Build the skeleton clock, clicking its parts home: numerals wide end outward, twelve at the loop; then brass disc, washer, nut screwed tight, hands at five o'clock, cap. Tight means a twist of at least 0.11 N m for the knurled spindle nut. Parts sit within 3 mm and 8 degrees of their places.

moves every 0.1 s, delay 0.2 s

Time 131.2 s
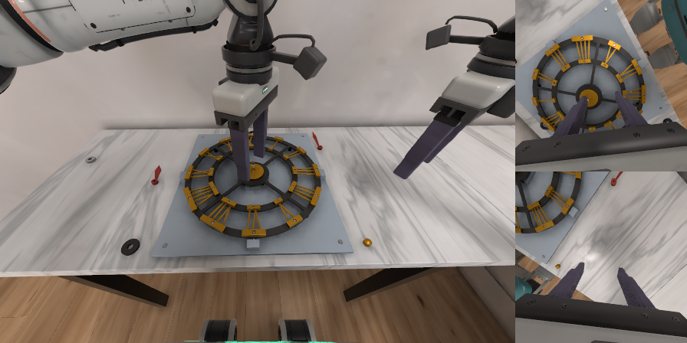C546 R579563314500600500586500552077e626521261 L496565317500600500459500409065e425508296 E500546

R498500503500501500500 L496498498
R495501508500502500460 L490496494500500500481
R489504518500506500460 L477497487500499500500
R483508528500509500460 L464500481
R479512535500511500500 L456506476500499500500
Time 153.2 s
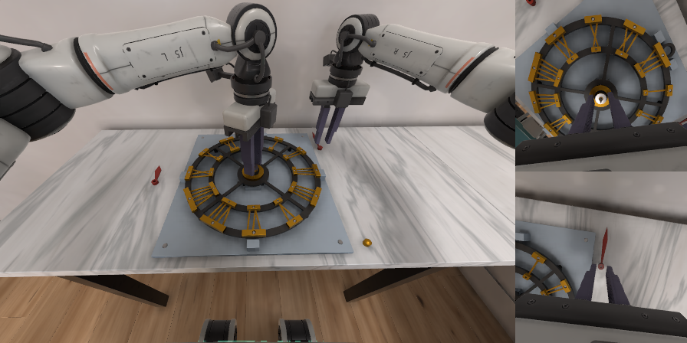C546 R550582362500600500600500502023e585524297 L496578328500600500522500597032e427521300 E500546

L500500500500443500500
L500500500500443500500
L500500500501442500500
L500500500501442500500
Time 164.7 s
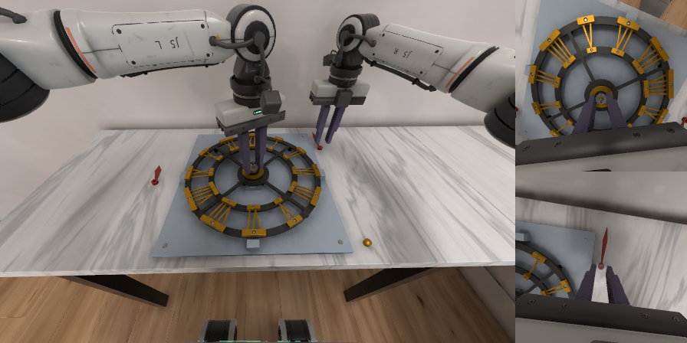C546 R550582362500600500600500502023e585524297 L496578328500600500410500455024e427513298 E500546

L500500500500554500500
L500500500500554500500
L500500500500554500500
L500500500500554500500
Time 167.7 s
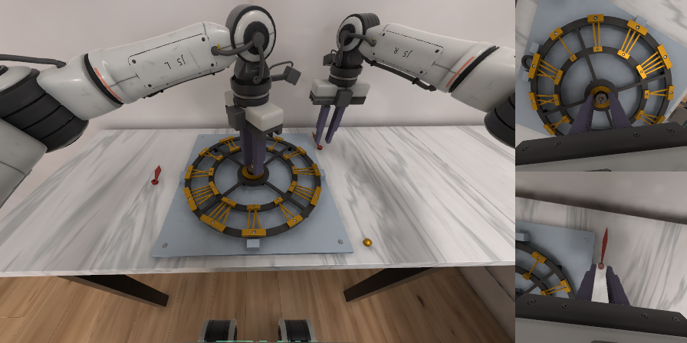C546 R550582362500600500600500502023e585524297 L496578328500600500574500433032e427526301 E500546

L500500500500444500500
L500500500500445500500e497493498
L500500500500445500500
L500500500500444500500
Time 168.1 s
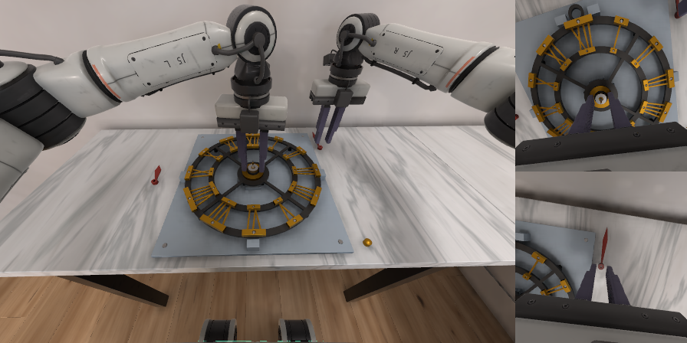C546 R550582362500600500600500502023e585524297 L496578328500600500600500500032e427525301 E500546

L500500500500444499500
L500499500500444499500
L500499500500445500500
L500500500500445500500
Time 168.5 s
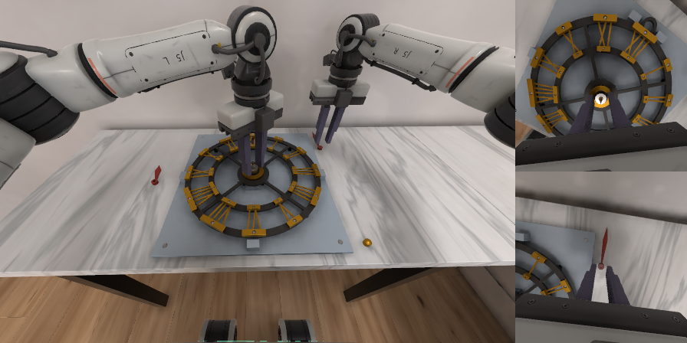C546 R550582362500600500600500502023e585524297 L496578328500600500557500582032e427522300 E500546

L500501500500444500500
L499500500500444500500
L500500500500445500500
L500500500500448500478
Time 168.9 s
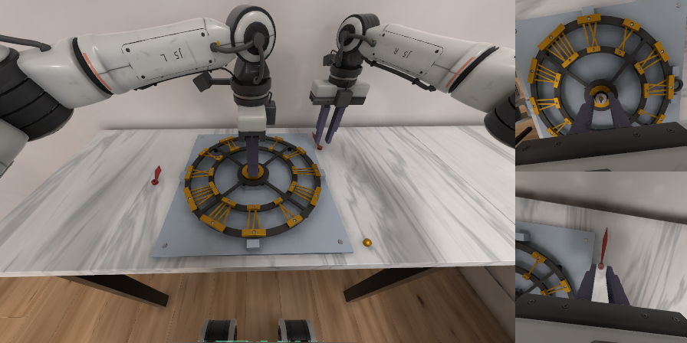C546 R550582362500600500600500502023e585524297 L496578328500600500486500599032e427521300 E500546

L500500500500463500500
L500500500500481500500
L500500500500493500500
hold
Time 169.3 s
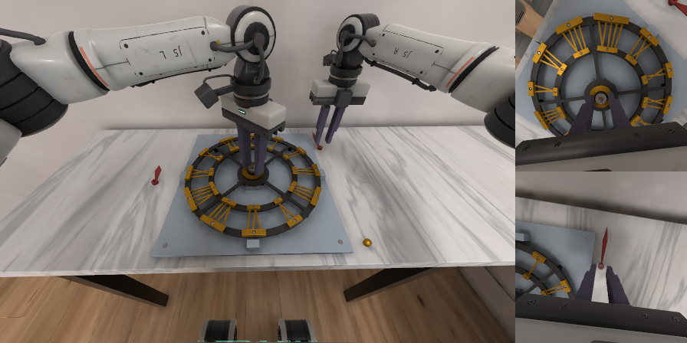C546 R550582362500600500600500502023e585524297 L496578328500600500424500565032e427519300 E500546

hold
hold
hold
L500500500500521500500
L500500500500543500500e500501500
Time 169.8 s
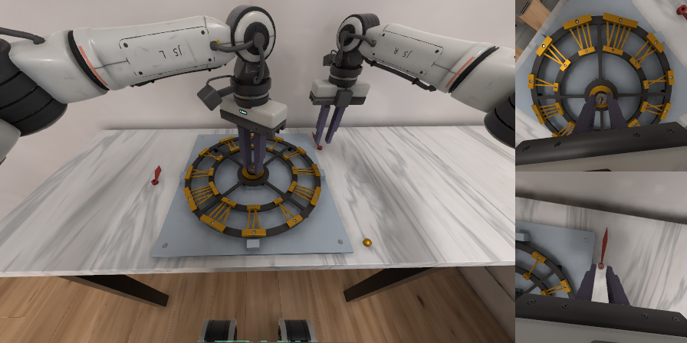C546 R550582362500600500600500502023e585524297 L496578328500600500420500560025e427519300 E500546

L500500500500550500500
L500500500500550500500
L500500500500550500500
L500500500500550500500
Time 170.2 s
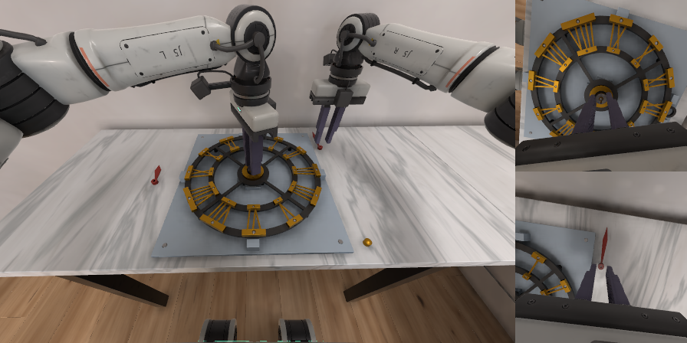C546 R550582362500600500600500502023e585524297 L496578328500600500478500597025e427520300 E500546

L500500500500550500500
L500500500500548500500
L500500500500537500500
L500500500500526500500
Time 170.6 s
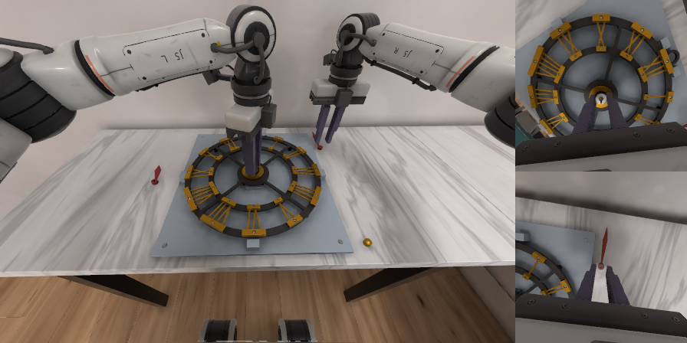C546 R550582362500600500600500502023e585524297 L496578328500600500543500590025e427522300 E500546

L500500500500521500500
L500500500500520500500
L500500500500521500500
L500500500500521500500
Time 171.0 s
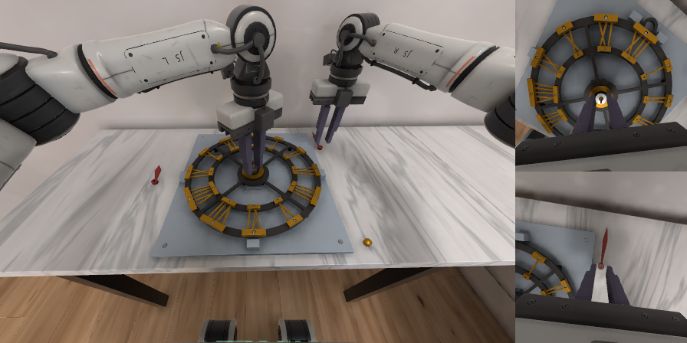C546 R550582362500600500600500502023e585524297 L496578328500600500578500563025e427523301 E500546

L500500500500521500500
L500500500500520500500
L500500500500516500500
L500500500500495500500
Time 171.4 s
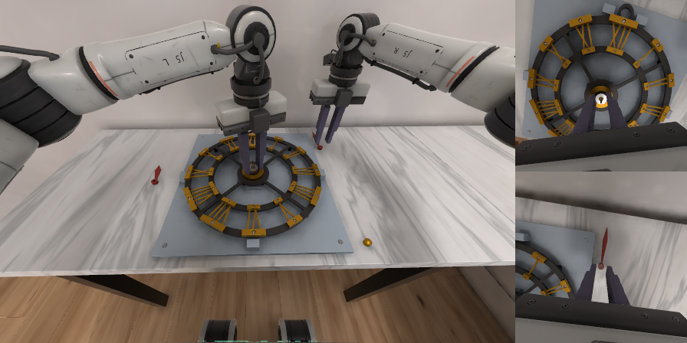C546 R550582362500600500600500502023e585524297 L496578328500600500593500537025e427524301 E500546

hold
hold
hold
hold
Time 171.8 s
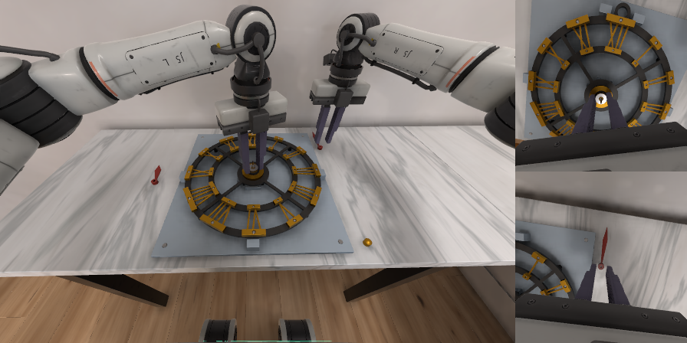C546 R550582362500600500600500502023e585524297 L496578328500600500592500540025e427524301 E500546

L500500500500501500500
L500500500500503500500
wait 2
L500500500500502500510
hold
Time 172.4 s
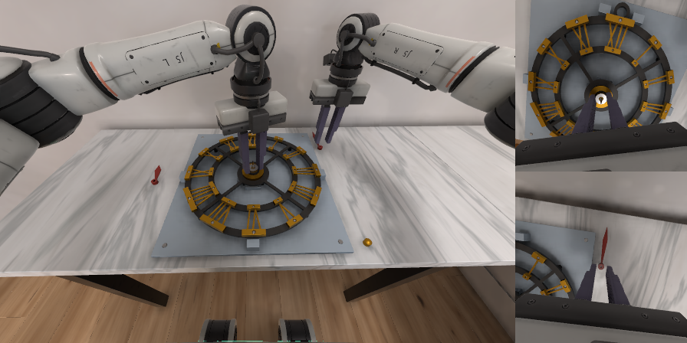C546 R550582362500600500600500502023e585524297 L496578328500600500592500539025e427524301 E500546

hold
hold
L500499500
L500494500
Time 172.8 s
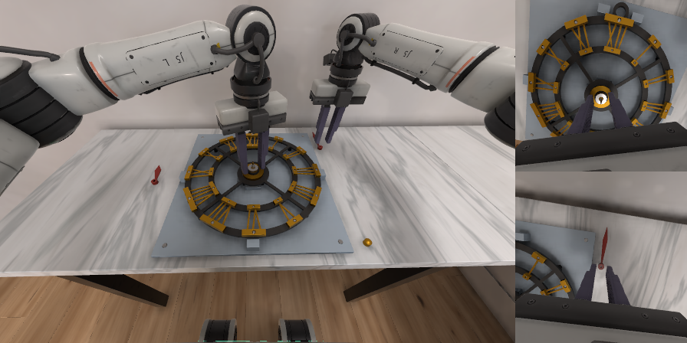C546 R550582362500600500600500502023e585524297 L496578328500600500593500538035e427524301 E500546

L500486500
L497473500500497500500e502483497
L494465500500492500495e498472493
L486473499500481500500e490476492
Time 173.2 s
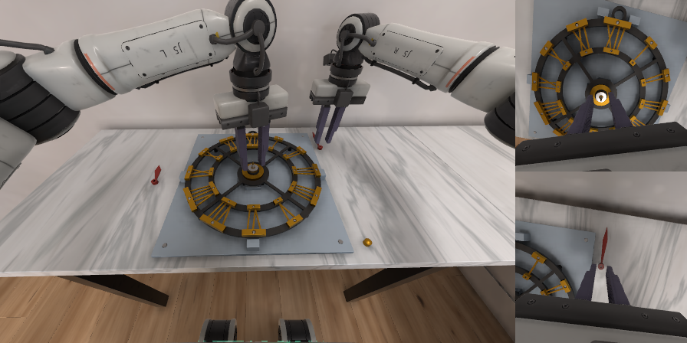C546 R550582362500600500600500502023e585524297 L496574328500600500592500538035e427523301 E500546

L477487499500471500500e480487492
L472496499500464500500
L470499498500460500500
L469503498500459500500
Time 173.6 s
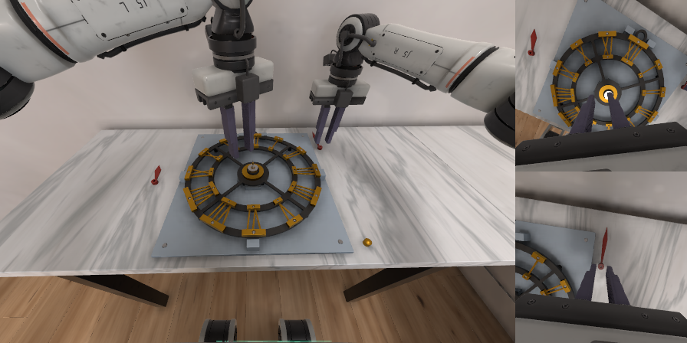C546 R550582362500600500600500502023e585524297 L488564328500600501574500567030e423513297 E500546

L469506498500459500500
L469508498499459500500
L469510499499459500500
L469511499500459500500
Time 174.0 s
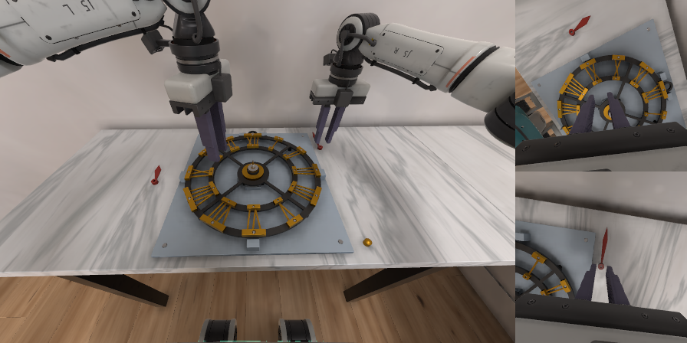C546 R550582362500600500600500502023e585524297 L473566327500600500513500599030e407513292 E500546

L469511498500459500500
L469510498500459500500e476500485
L469510499500459500500
L469510498500459500500
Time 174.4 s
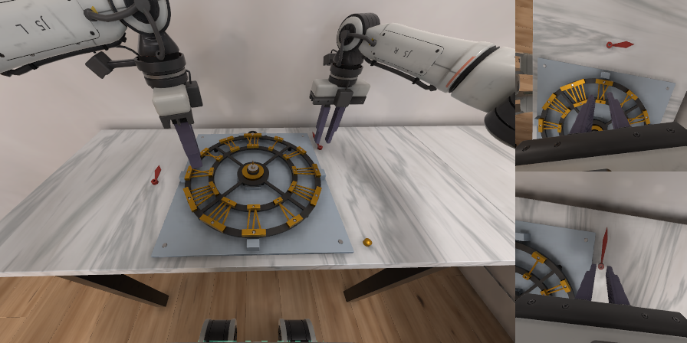C546 R550582362500600500600500502023e585524297 L459571326500600500451500587030e396515286 E500546

L469511498499459500500
L469510499499459500500
L469511499500459501500
L469511498500460501500
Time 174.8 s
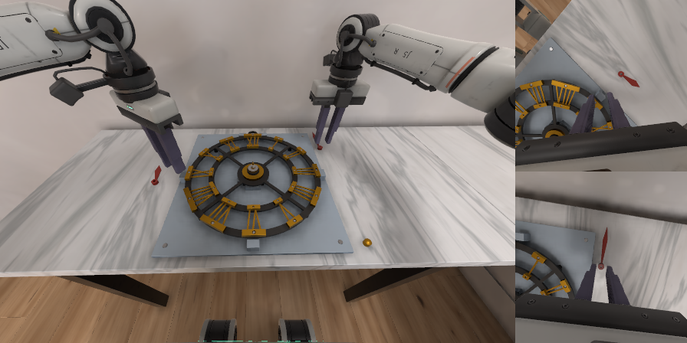C546 R550582362500600500600500502023e585524297 L445576326501600500409501541030e386517279 E500546

L470510498500462500500e484504483
L476509499500468500500e488502486
L484508499500477500500e492503491
L491506499500488501500e496503496
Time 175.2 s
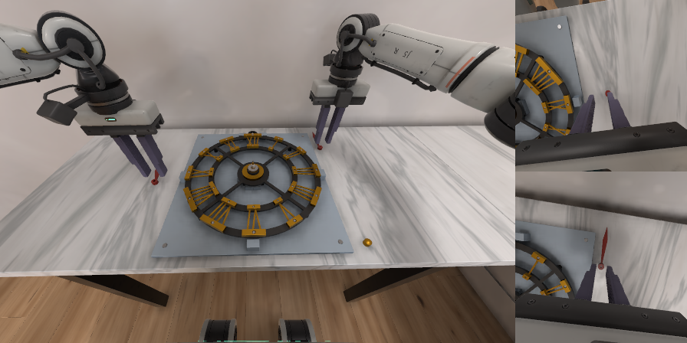C546 R550582362500600500600500502023e585524297 L433580325500600500400500491030e380519273 E500546

L496503500500496501500e499501499
L499501500e500500500
L500500500500500500500e500500500
Le500500500
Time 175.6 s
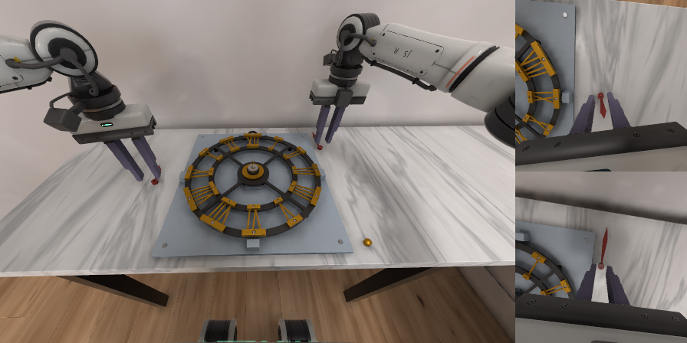C546 R550582362500600500600500502023e585524297 L430582325500600500403500475030e378520271 E500546

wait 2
L500503501
L500507502500501500500
L500512502
L501514502
L501511501
